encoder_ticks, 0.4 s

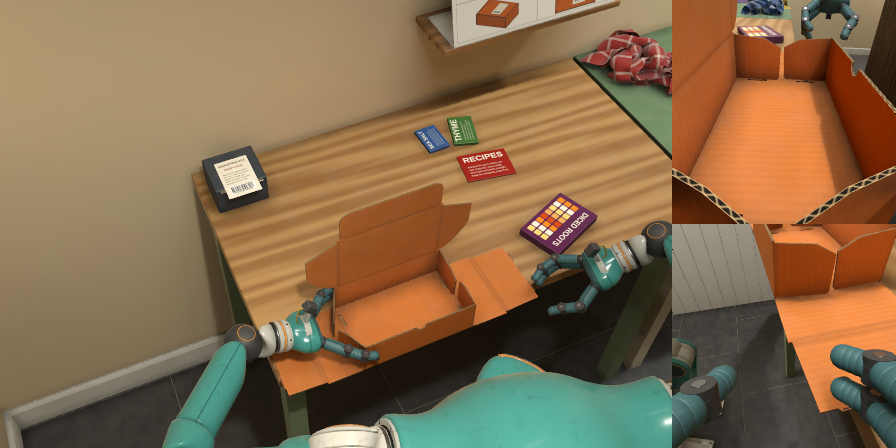R joints 40 61 -38 79 130 -71 -4, 453 -224 54, -5 87 -49, 100 7 2, 59, tips 0 -39 146, 12 37 146, -12 38 146. L joints 24 56 -29 95 132 -47 2, 446 163 55, 24 -93 -28, -97 -25 -1, 126, tips 0 82 141, 12 -88 137, -12 -87 138. Torso joints 472. Base. Camera -388 298 1364, 64 -8 -77, -14 -99 -2
2509,2746,1614,2949,3531,1236,2007,59,0,-39,146,12,37,146,-12,38,146,2321,2685,1719,3128,3544,1509,2071,126,0,82,141,12,-88,137,-12,-87,138,472,0,0,2048

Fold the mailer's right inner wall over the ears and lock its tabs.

2503,2675,1601,2798,3510,1182,1909,60,0,-39,146,12,37,146,-12,37,147,2322,2686,1718,3129,3544,1509,2071,126,0,73,145,12,-82,140,-12,-78,143,472,0,0,2048
